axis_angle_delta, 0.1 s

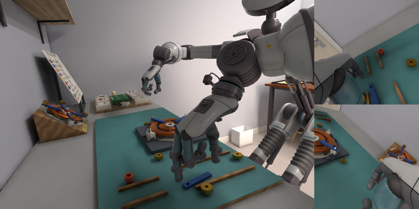R 640 -316 123, -1 0 -100, 94 35 -1, 11, tips 24 36 133, 26 81 135, 9 54 93. L 731 302 62, 0 0 -100, -98 -18 0, 64, tips 21 0 153, 21 -115 154, 9 -55 93. Base. Camera 922 626 313, -30 -92 -25, -94 33 -9

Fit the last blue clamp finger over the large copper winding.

right position: 0.0 0.0 0.0; gripper: 1.1; thumb: 0.0 -0.1 0.0; index: 0.0 0.0 0.0; middle: 0.0 0.0 0.0
left position: 0.0 -0.4 -2.4; rotation: -0.21 -0.97 0.15 0.2; thumb: 0.0 0.0 0.0; index: 0.1 -0.1 0.0; middle: 0.0 0.0 0.0
base: 0.0 0.0 0.0
